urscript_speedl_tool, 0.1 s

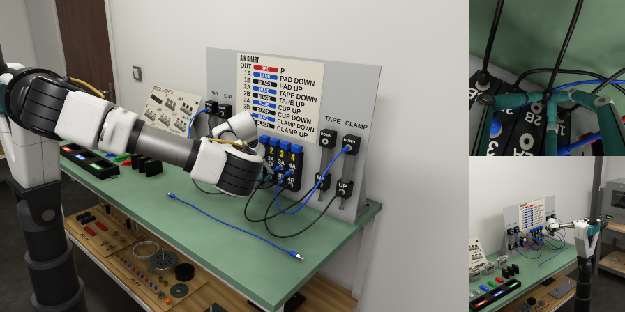R 116 583 1180, 29 85 43, -74 -9 67, 9, tips 0 -13 199, 9 7 198, 2 8 196. Base. Camera 668, 1 38 92, 100 -1 0

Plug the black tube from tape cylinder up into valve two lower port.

speedl(in_tool([0.000, 0.000, 0.000, 0.00, 0.00, 0.00]), a=5)
rq_move(223)
set_thumb([0.000, 0.000, 0.000])
set_index([0.000, 0.000, 0.000])
set_middle([0.000, 0.000, 0.000])
set_base([0.000, 0.000, 0.00])
